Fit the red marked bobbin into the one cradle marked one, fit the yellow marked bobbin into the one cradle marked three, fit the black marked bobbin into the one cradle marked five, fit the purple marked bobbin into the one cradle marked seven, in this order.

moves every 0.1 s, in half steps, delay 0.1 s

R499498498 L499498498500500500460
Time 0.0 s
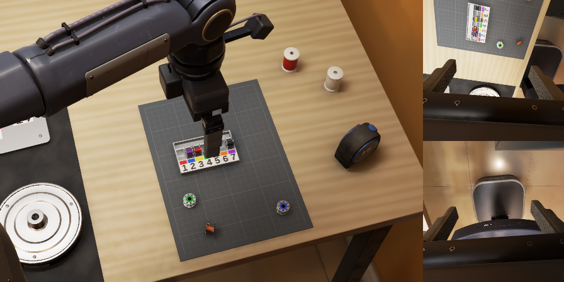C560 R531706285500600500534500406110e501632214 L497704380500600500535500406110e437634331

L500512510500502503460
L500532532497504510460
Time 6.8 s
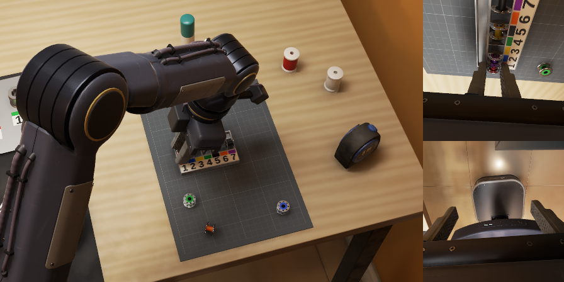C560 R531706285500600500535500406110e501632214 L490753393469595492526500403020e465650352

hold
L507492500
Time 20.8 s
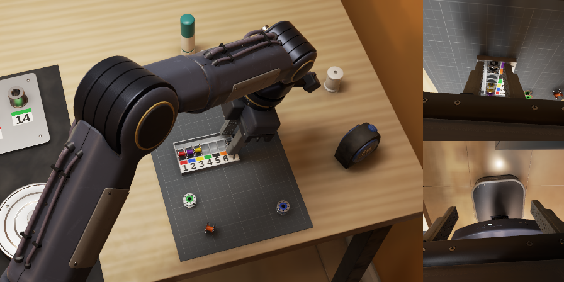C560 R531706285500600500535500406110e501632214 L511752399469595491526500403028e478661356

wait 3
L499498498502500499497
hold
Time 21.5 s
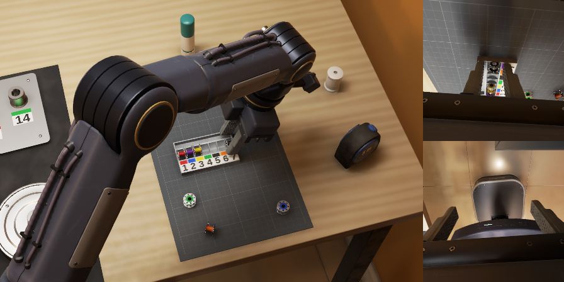C560 R531706285500600500535500406110e501632214 L510753399469595492526500403025e478660356

hold
L499496498500500500497
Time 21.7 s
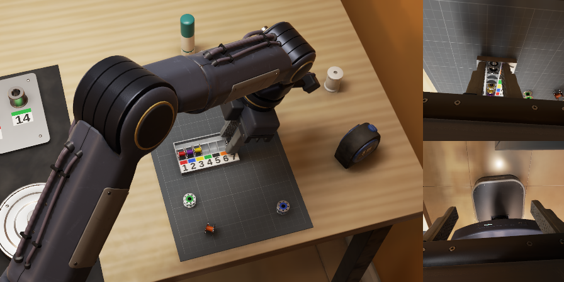C560 R531706285500600500535500406110e501632214 L510753399469595492526500403023e478660356

hold
L499498498500500500497
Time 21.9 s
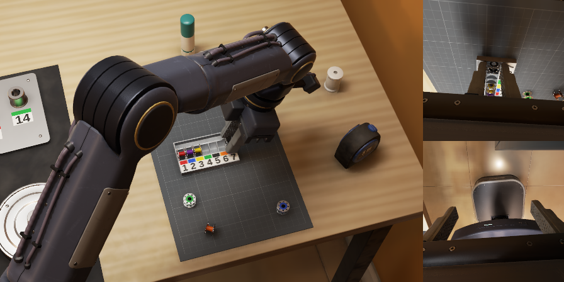C560 R531706285500600500535500406110e501632214 L510752399469595492526500403020e478660356

hold
hold
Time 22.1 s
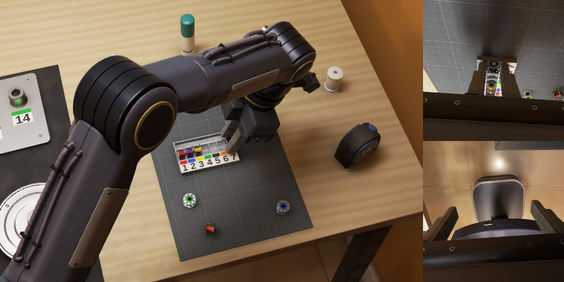C560 R531706285500600500535500406110e501632214 L510753399469595492526500403020e478660356

L499492498
L499482498
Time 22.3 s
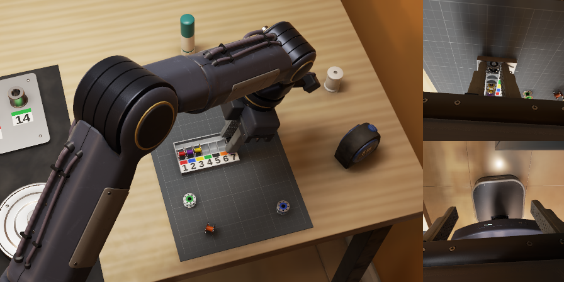C560 R531706285500600500535500406110e501632214 L510752399469595492526500403020e478660356

L495476496
L489478495
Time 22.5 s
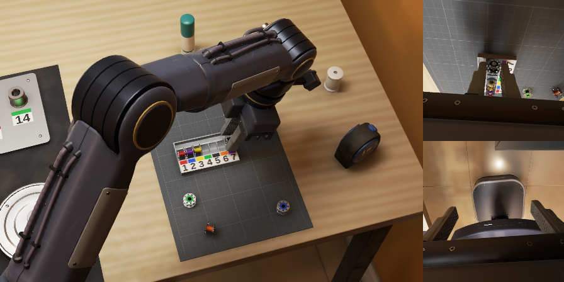C560 R531706285500600500535500406110e501632214 L510750399469595492526500403020e477659356

L481484494
L474494491
